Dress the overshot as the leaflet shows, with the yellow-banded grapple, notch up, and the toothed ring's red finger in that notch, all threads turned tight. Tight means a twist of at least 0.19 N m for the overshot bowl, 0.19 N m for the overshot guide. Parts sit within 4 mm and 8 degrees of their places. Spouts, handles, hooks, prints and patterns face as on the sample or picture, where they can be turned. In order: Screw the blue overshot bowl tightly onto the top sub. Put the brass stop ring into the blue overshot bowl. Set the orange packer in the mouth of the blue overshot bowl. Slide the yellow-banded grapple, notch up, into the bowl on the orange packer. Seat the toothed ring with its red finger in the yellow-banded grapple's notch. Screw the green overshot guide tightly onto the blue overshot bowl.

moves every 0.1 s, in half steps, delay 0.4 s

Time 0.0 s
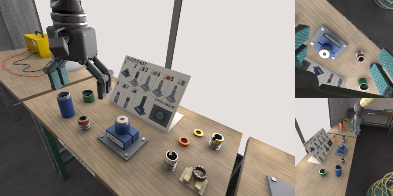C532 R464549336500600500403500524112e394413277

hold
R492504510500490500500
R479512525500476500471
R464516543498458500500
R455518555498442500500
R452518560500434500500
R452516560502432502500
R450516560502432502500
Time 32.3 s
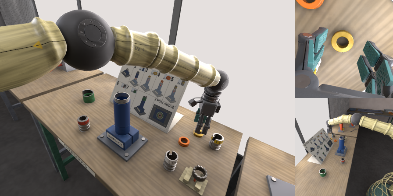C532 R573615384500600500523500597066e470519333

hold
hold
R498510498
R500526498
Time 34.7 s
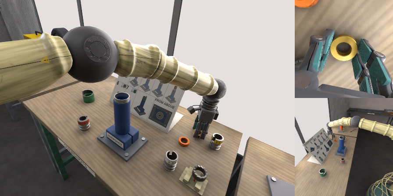C532 R573624383500600500523500597045e472525332

R498494500
R498476498
R495452495e491464506
R484426481500494500500
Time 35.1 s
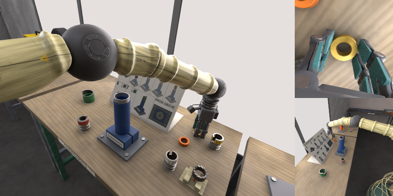C532 R573623383500600500523500597045e472525333

R470408468500490500500
R455404452500488500500
R445410442498488498500
R439418437498488498500
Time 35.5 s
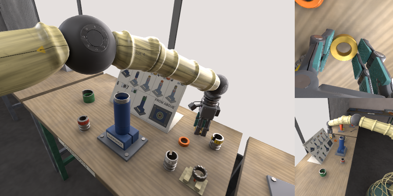C532 R572615381500600500521500598045e469515333

R435426436498488500500e455392479
R429432436498488502500
R427436438498488502500
R427442444498488502500
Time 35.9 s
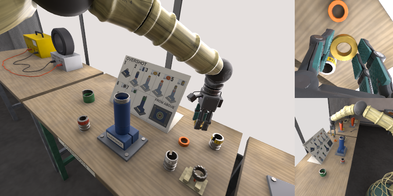C532 R564599372501600501514499599045e462493332

R420444450498488500500
R408442463498488500500
R400440475498488500500
R397444488498488500500
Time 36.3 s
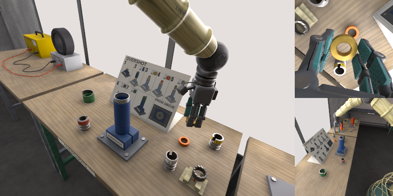C532 R549584358501600501505499600045e451468326

R396452502498488502500e415444494
R397458516498488502500e414452500
R397462526498488502500
R397464537498488500500
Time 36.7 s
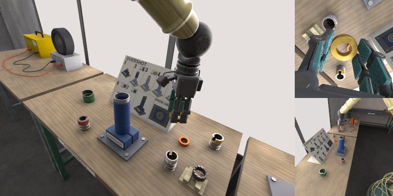C532 R529573351501600501497499600045e436449320

R397470545498488500500
R401478552498488502500
R409490554498490502500
R432502545500492502500
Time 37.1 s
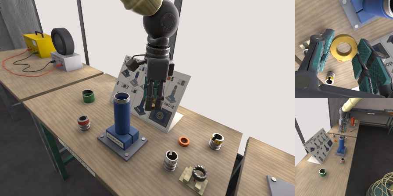C532 R508564354500600501488499599045e418437318

R453512531
R477510515
hold
hold
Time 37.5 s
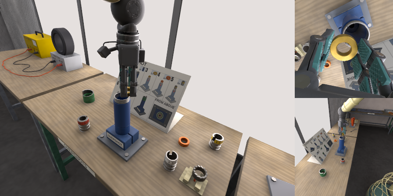C532 R488561365501600500480500598045e402433320

hold
hold
hold
R500502500
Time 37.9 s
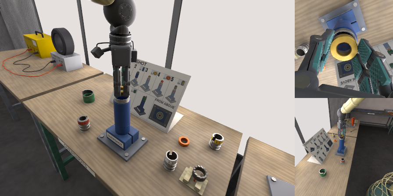C532 R484562368500600500479500598045e399433321

hold
hold
hold
R500506500
R500512500
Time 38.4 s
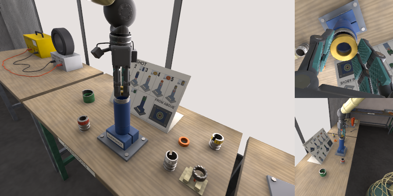C532 R484563368500600500479500598045e399433321

R500516500
R500516498
hold
hold
R498498500
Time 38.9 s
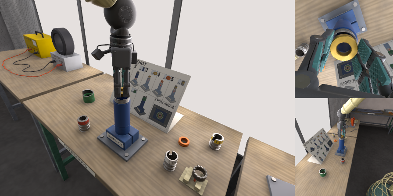C532 R484564368500600500479500598045e400434322

hold
hold
R500500500
hold
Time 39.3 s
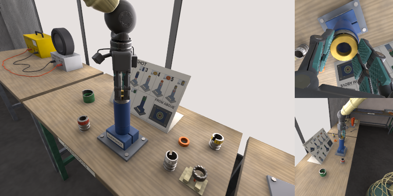C532 R484566368500600500479500598045e401434322

R498500500
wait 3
R500500500500500500512
hold
hold
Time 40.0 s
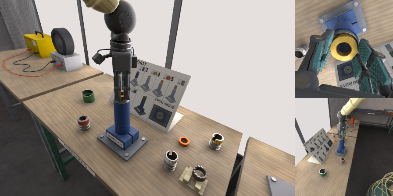C532 R484567368500600500479500598045e401435322

R498498498
hold
hold
hold
R504482501
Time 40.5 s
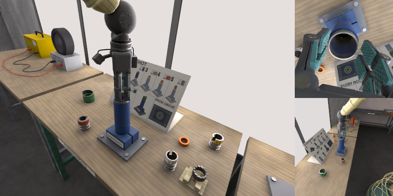C532 R484567368500600500479500598057e401435323

R512468499500500500509e491496496
R537474500
R562496501500498500500
R586520502
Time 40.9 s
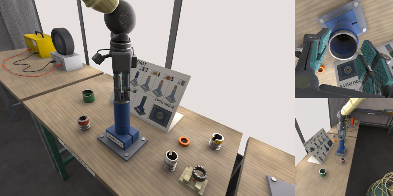C532 R484567368500600500479500598057e401434322

R596534500500498500500
R592540501
R588542501502498498500
R586548502
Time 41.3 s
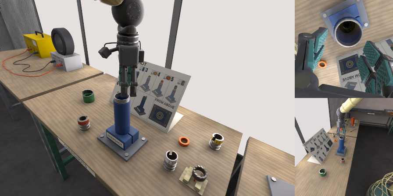C532 R491562368500600500479500598066e405436322

R586554500500498498500
R584558500500498500500
R582560501502498500500
R578562500502498498500e568568512
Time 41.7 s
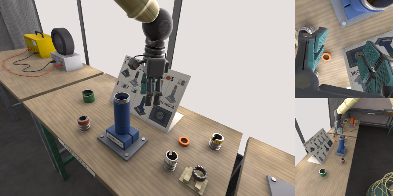C532 R511571368500600500477500597066e423445325

R574568500502498498500e562572513
R568574504502498498500
R564578503
R553580499502498498500
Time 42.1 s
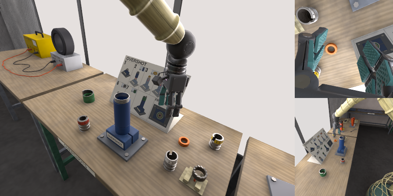C532 R530583368499600500476500597066e440458327

R541580499
R523566503502498500500
R509546502
R500522500
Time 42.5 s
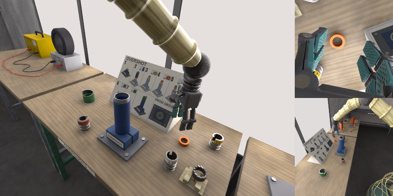C532 R546599368500600500475500597066e453475329

R498506498
hold
R498498500
R500500500
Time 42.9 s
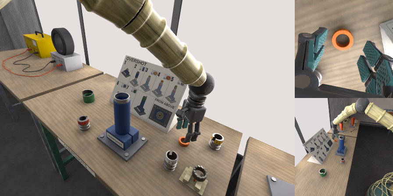C532 R552613369499600500473500596066e461487330

R500512500
R500524498
R500530498
R500528500
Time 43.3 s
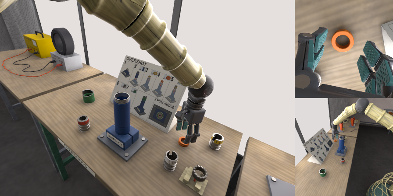C532 R552614368500600500473500596066e461487330

R498522500
R498516498
R498506498500500498500
hold
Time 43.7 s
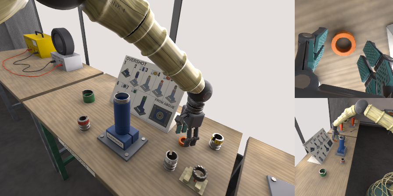C532 R552621368500600500473500596066e463491330

hold
R498498500500500500467
hold
hold
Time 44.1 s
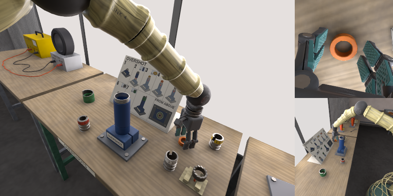C532 R552623368500600500473500596066e463493331

hold
hold
hold
hold
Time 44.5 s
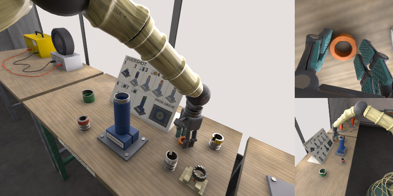C532 R552623368500600500473500596046e463493331

hold
R498476498
R496452499
R486424501
R471408500e462432496
R457400501e451422498
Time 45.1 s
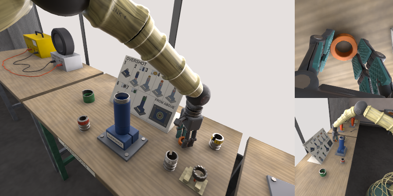C532 R552622368500600500473500596045e463492330

R447402501e444418496
R438406499e439418493
R430412499e435422492
R424416500e428424491
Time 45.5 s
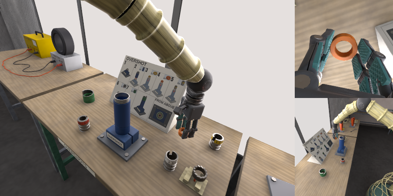C532 R548606368501600501473500596045e458482329

R420420501e427428491
R416426500
R412430501
R410434501
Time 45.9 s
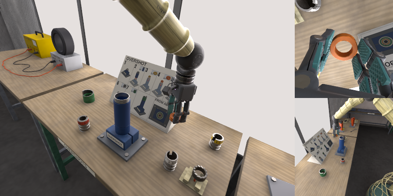C532 R535587368501600501473500596045e445464327

R406438500
R402444501
R400450501
R400462499
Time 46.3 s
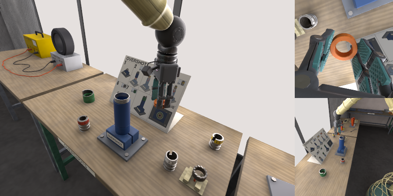C532 R517571368501600501473500596045e429448325

R406478500e421472493
R431504501e447488503
R457522501
R484520501
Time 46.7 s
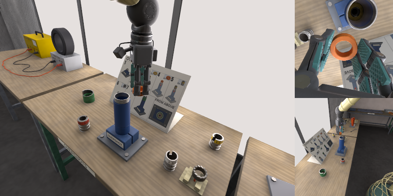C532 R497560368501600501473500596045e410436321

R496508499
hold
hold
hold
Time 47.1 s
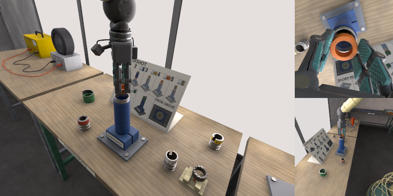C532 R484561368501600500473500596045e398432320

hold
R500502500
R500500500
hold
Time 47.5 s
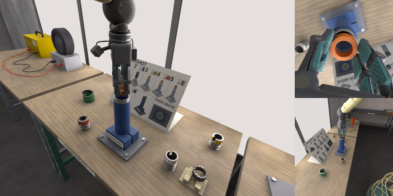C532 R483561368500600500473500596045e399432320

hold
hold
R500506500
R500514500
R500518500
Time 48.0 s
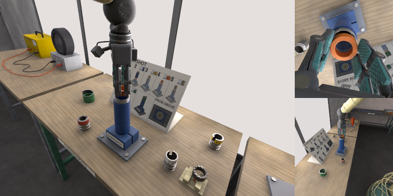C532 R484561368500600500473500596045e399433320

R500516500
R498516500
R498514500
R498510500
hold
